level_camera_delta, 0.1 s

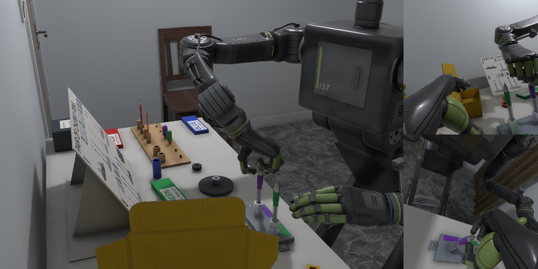R 135 480 856, 1 100 0, 100 -1 2, 8, tips 17 30 107, 18 63 108, 7 43 74, -10 40 66, -21 39 60. L 219 479 696, -72 61 32, 69 66 30, 96, tips 15 12 123, 21 -106 124, 4 -106 125, -13 -107 122, -28 -104 102. Base. Camera 600, 0 40 92, 100 1 0

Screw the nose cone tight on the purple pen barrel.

R501501500500447501501t500500500i500500500m500500500r500500500l500500500 L500500500500500500500
